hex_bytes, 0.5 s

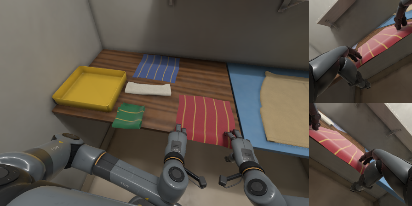R 304 555 227, 10 89 45, 17 -46 87, 81, tips 17 -2 124, 28 96 125, 6 96 124, -13 40 67. L 103 555 249, 11 89 44, -15 45 -88, 81, tips 17 1 124, 28 -95 125, 6 -96 124, -13 -40 66. Base. Head 11 50. Camera 547, 0 77 64, 100 0 0

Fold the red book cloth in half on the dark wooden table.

7FF8497A778680D80338F7FC8218018007EB7FA80080080080080080080278D7A98787F580C3BD7FD7D28007FF8197F78007E7809800800800800800800800800
